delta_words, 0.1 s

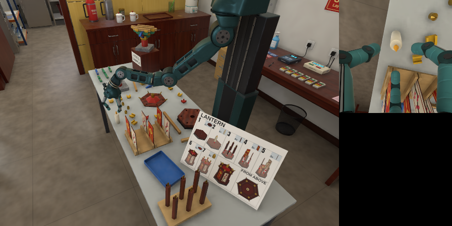R -319 767 1003, 0 100 0, 97 0 22, 60, tips 0 -37 153, 33 19 153, -33 19 152. Base. Camera 896, 1 62 78, 100 -2 0

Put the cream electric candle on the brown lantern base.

R down 40 away 2 tipaway 0 close 22t500513500i489494500m510494500 B500500500
